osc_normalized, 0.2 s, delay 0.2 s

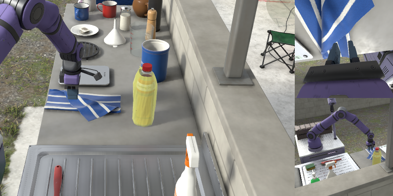R 566 532 56, 0 1 -100, -4 -100 -1, 25. Camera 683 -922 977, 10 84 -54, 99 -8 7

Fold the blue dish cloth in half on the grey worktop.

[0.164, -0.210, 0.002, 0.000, 0.000, 0.000, 0.40]
